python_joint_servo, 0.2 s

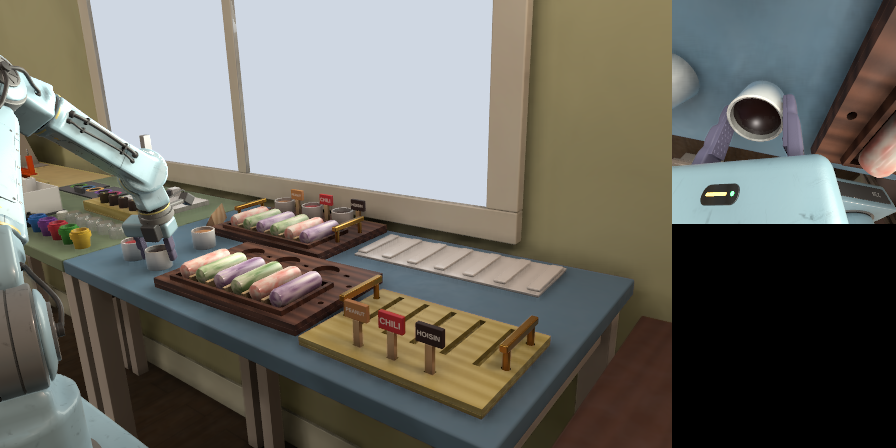R joints -71 47 -45 99 38 43 145, 504 372 32, 24 11 -96, 44 -90 1, 54. Torso joints 486. Base. Camera -89 -628 415, 72 63 -29, 65 -76 -5
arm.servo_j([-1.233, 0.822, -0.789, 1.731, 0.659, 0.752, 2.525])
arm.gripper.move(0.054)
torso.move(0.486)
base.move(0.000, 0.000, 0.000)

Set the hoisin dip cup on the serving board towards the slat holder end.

arm.servo_j([-1.242, 0.799, -0.811, 1.725, 0.625, 0.785, 2.531])
arm.gripper.move(0.051)
